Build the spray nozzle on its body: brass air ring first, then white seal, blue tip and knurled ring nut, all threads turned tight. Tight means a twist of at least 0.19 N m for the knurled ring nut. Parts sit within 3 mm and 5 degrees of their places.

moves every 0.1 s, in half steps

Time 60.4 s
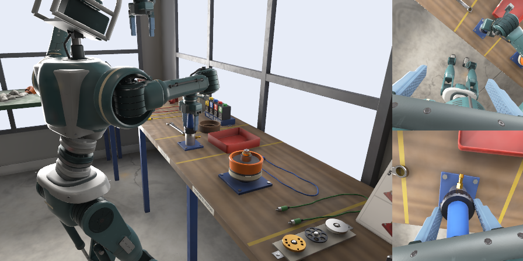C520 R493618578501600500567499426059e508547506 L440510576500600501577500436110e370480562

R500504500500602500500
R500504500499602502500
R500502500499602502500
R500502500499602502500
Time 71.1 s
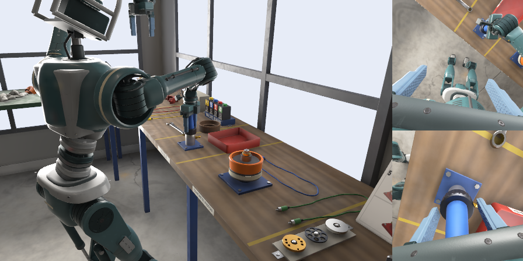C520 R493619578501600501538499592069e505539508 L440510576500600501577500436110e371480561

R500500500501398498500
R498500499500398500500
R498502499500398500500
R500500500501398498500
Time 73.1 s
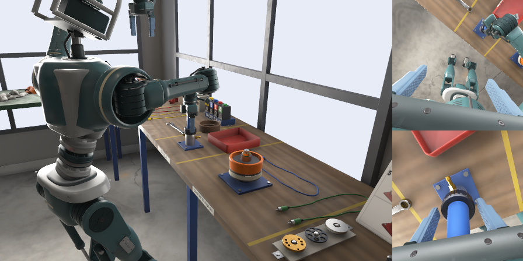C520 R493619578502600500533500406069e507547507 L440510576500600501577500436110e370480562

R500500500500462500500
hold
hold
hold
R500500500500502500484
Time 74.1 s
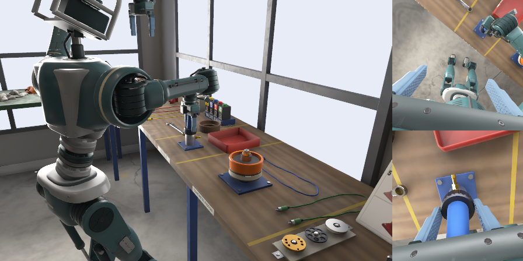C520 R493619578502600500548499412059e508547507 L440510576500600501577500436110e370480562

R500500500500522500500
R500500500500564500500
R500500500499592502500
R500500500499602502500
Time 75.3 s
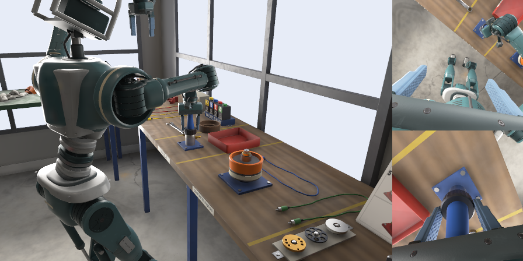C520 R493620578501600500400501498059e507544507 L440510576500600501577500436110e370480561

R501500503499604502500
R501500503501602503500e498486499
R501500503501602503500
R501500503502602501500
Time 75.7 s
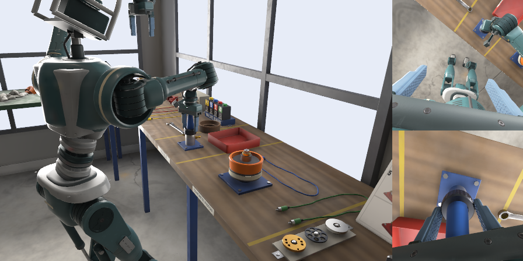C520 R493620578501600500427501568059e506542508 L440510576500600501577500436110e370480561

R501500503502602501500
R501500503502602501500
R501500503502602501500
R501500503502604501500
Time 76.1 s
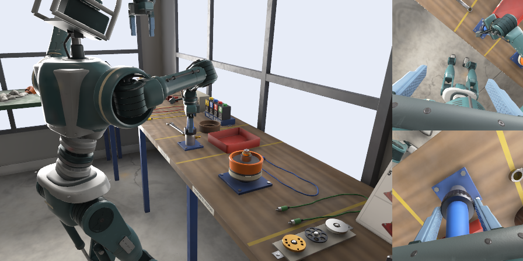C520 R493620578501600500496500600059e505540508 L440510576500600501577500436110e370480561

R501500503502602501500
R502500501502602501500
R502500501502602501500
R502500501502602501500
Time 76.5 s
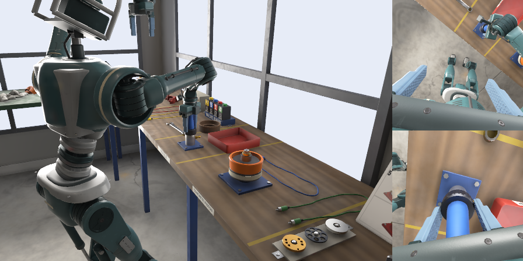C520 R493620578501600501567499574059e504538509 L440510576500600501577500436110e370480561

R502500501500580500500
R502500501500538500500
hold
hold
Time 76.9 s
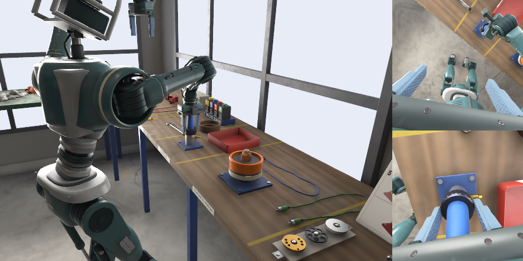C520 R493620578501600501584499554059e504537509 L440510576500600501577500436110e370480561

R502500501500500500510
hold
hold
hold
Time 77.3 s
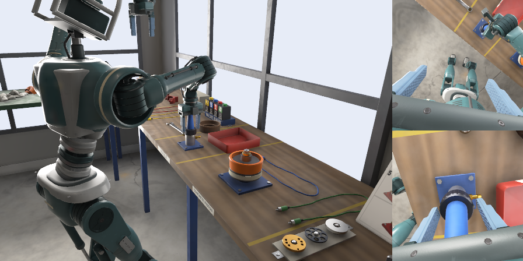C520 R493620578501600501584499554069e504537509 L440510576500600501577500436110e370480561

R498500499500492500500
R498500499500456500500
R500500500500418500500
R502500501501402498500
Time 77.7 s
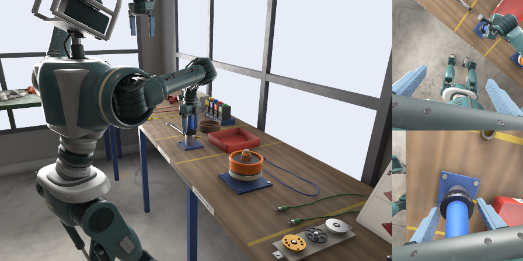C520 R493620578501600501555499584069e504538509 L440510576500600501577500436110e370480561

R500500500501398498500e503506499
R499502497500398500500
R500500500500400500500
R500500500501398498500
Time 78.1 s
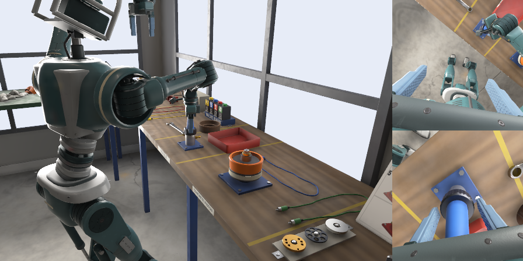C520 R493620578501600501481500598069e505540508 L440510576500600501577500436110e370480561

R500500500501396498500
R500500500500400500500
R502500501500398500500
R500500500500398500500
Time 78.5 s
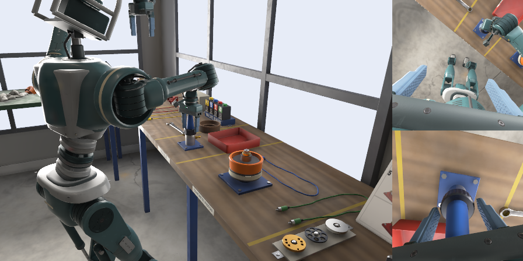C520 R493620578500600500424500566069e506543508 L440510576500600501577500436110e370480561

R500500500501396498500e500502500
R500500500501398498500
R498500499500398500500
R500500500500398500500
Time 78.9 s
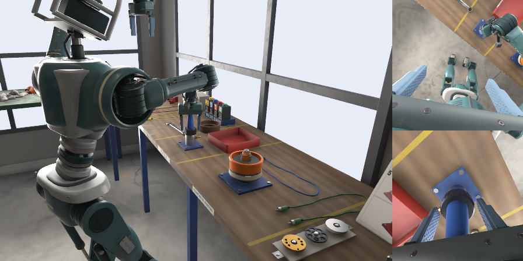C520 R493620578501600500401501484069e506544508 L440510576500600501577500436110e370480561

R502500501500398500500
R500500500500398500500
R500500500500398500500
R500500500500398500500
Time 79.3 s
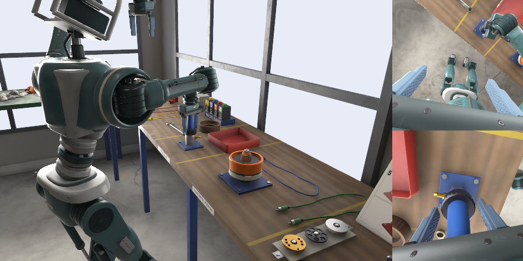C520 R493620578501600500433501426069e507546507 L440510576500600501577500436110e370480561

R500500500500398500500e501500498
R500500500500398500500
R498500499503398499500
R500502500503398499500
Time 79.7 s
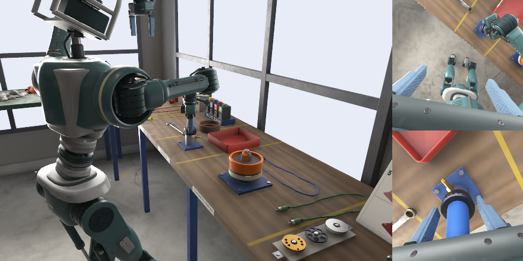C520 R493620578502600501513500401069e507547507 L440511576500600501577500436110e370480562

R500500500500404500500
R500500500498442499500
R500500500500480500500
hold
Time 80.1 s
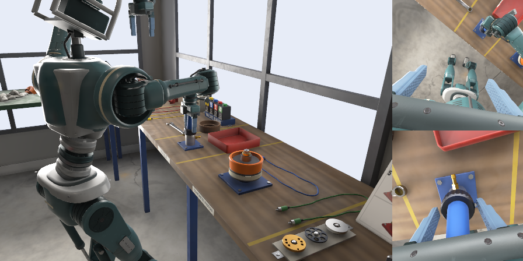C520 R493620578501600500548500412069e508548507 L440510576500600501577500436110e370480562

hold
R500500500500502500485
hold
hold
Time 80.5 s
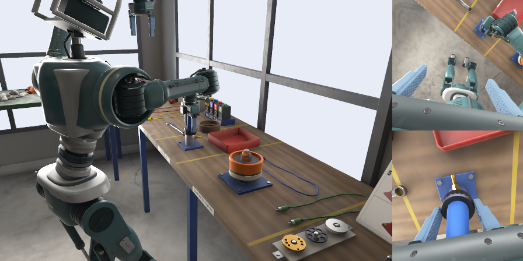C520 R493620578501600500547500412059e508548506 L440510576500600501577500436110e370480562

hold
R500500500500506500500
R500500500500540500494
R500500500500578500500
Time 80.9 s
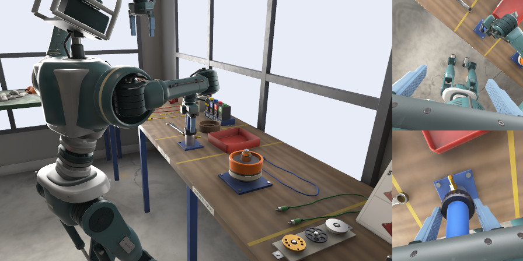C520 R493620578502600500528500404059e508548507 L440510576500600501577500436110e370480562

R500500500500594500500
R500500500499598502500e496490505
R500500500499598502500
R499500502499598502500
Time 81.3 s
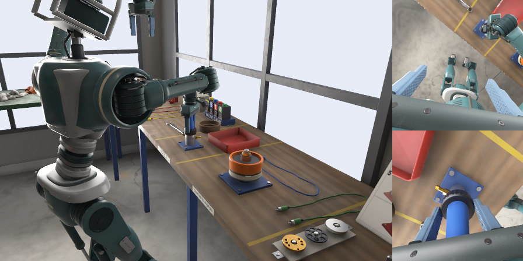C520 R493620578501600500456501410059e507546507 L440510576500600501577500436110e370480561

R499500502497596501500
R499500502497598501500
R499500502499598502500
R499500502499596502500
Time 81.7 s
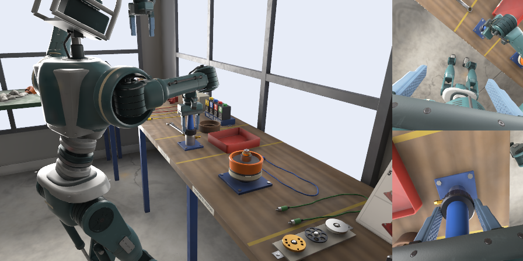C520 R493620578502600500407502463059e507545507 L440510576500600501577500436110e370480561

R501500503499598502500
R501500503499598502500
R501500503501598503500
R501500503501598503500
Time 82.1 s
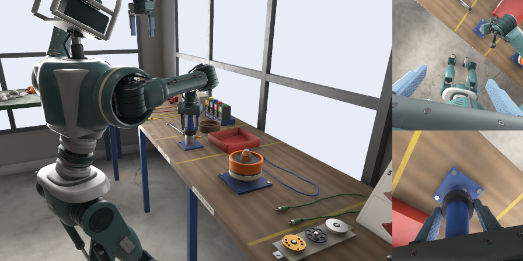C520 R493620578502600500406502535059e506544508 L440510576500600501577500436110e370480561

R501500503501598503500e498488499
R501500503501600503500
R501500503501600503500
R501500503501596503500
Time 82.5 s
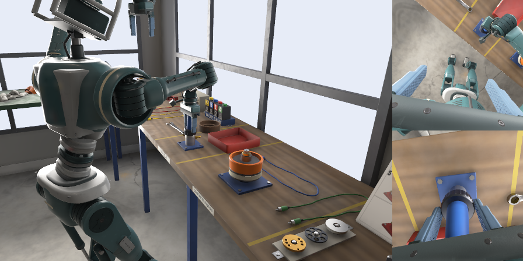C520 R493620578501600499455501589059e505542508 L440510576500600501577500436110e370480561

R501500503502590501500
R501500503502582501500
R501500503502572501500
R502500501502562501500
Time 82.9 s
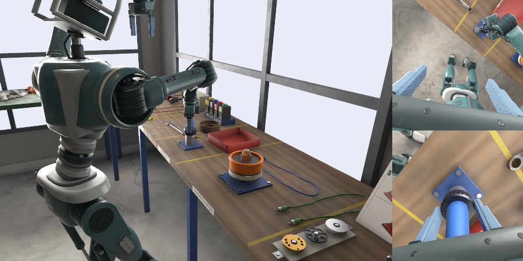C520 R493620578501600500512500599059e505541509 L440510576500600501577500436110e370480561

R502500501502552501500
R502500501503546499500
R502500501503538499500
R502500501503532499500
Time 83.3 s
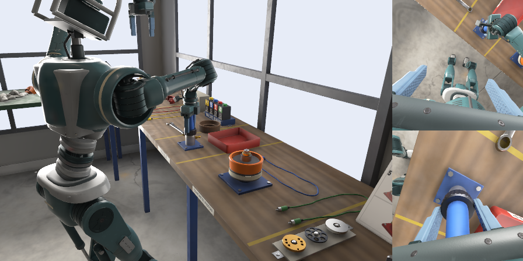C520 R493620578501600500540500592059e505540509 L440510576500600501577500436110e370480561

R502500501502518501500
hold
R502500501501504498500
hold
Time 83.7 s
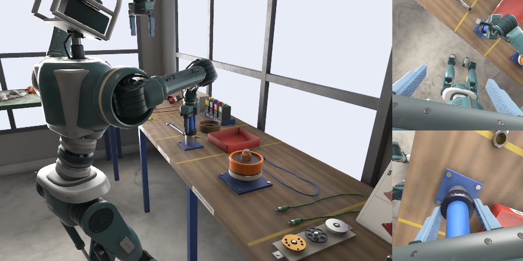C520 R493620578501600500547499588059e505539508 L440510576500600501577500436110e370480561

hold
R502500501500502500523
hold
hold
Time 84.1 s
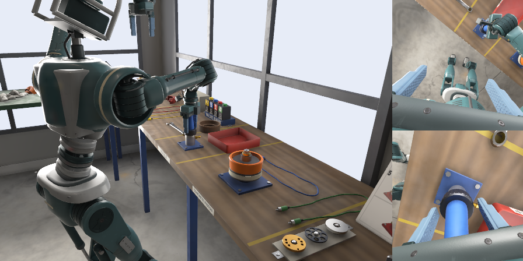C520 R493620578501600500548499588077e505539509 L440510576500600501577500436110e370480561

hold
hold
hold
R500496500
R500472500
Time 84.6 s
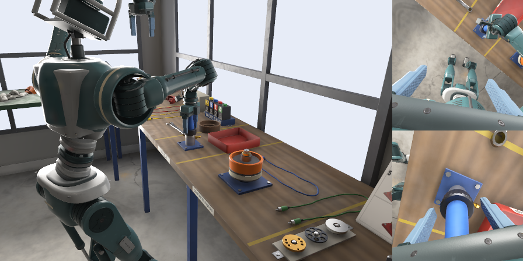C520 R493620578501600500548499588082e505539509 L440510576500600501577500436110e370480561

R500442500
R500414500
R498398499
R496392494500498500500e495440484
